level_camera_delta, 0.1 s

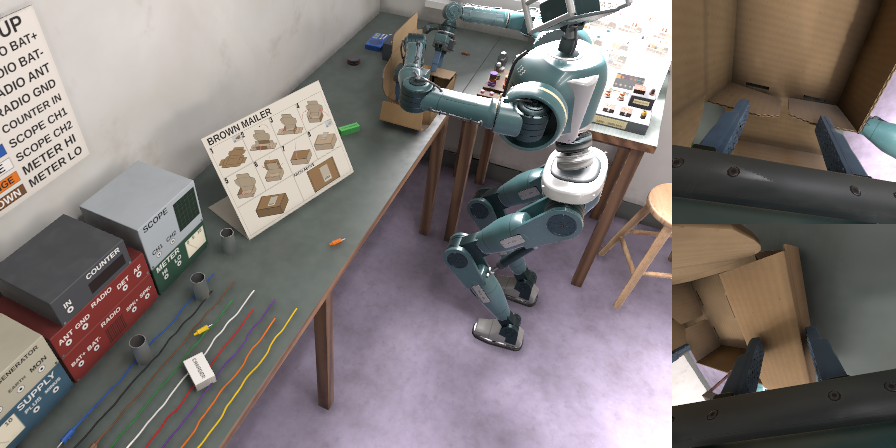R 368 1005 1886, -25 86 -45, 39 52 76, 46. L 247 1003 1661, 0 100 1, 89 1 -46, 72. Base. Camera 1083, 0 69 72, 100 0 0

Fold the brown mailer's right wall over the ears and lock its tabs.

R492498488516501494499 L500509500500500499501 B500500500
